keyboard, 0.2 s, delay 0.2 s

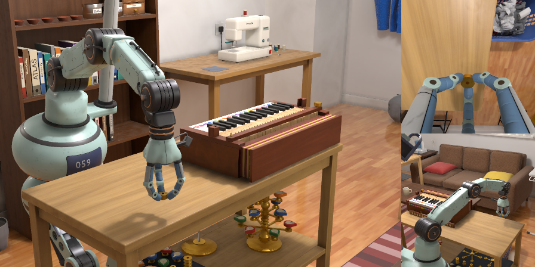R -97 544 1237, 0 100 0, 30 0 -95, 20, tips 0 -18 146, 15 9 146, -15 9 146. Base. Camera 602, 0 30 95, 100 1 0

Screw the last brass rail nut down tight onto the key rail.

> d20 r14 w29 q23 x14
